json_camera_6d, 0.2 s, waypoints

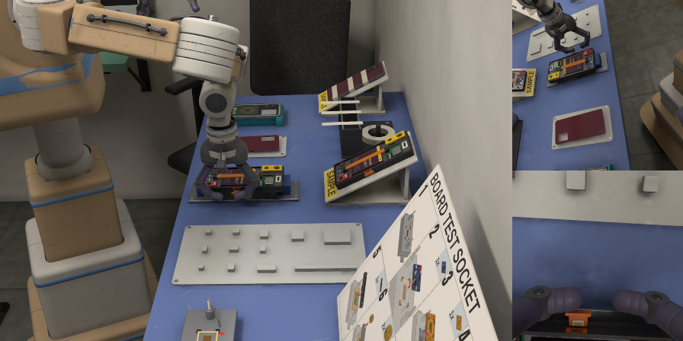R -56 61 1412, 7 86 51, -100 4 7, 21, tips 0 -19 130, 0 19 130. L -205 -349 1582, 21 94 -29, -91 29 30, 126, tips 0 75 146, 0 -74 147. Base. Camera 800, -6 -86 -51
{"right": {"position": [-0.056, 0.061, 1.412], "rotation": [-0.044, 0.514, -0.857, -0.997, 0.035, 0.072], "gripper": 0.021, "thumb": [0.000, -0.019, 0.130], "index": [0.000, 0.019, 0.130]}, "left": {"position": [-0.205, -0.349, 1.582], "rotation": [-0.365, -0.197, -0.910, -0.908, 0.292, 0.300], "gripper": 0.126, "thumb": [0.000, 0.075, 0.146], "index": [0.000, -0.074, 0.147]}, "base": [0.000, 0.000, 0.000]}

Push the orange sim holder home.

{"right": {"position": [-0.061, 0.062, 1.418], "rotation": [-0.049, 0.516, -0.855, -0.997, 0.032, 0.077], "gripper": 0.022, "thumb": [0.000, -0.019, 0.130], "index": [0.000, 0.018, 0.130]}, "left": {"position": [-0.205, -0.349, 1.582], "rotation": [-0.365, -0.197, -0.910, -0.908, 0.293, 0.301], "gripper": 0.126, "thumb": [0.000, 0.075, 0.146], "index": [0.000, -0.074, 0.147]}, "base": [0.000, 0.000, 0.000]}
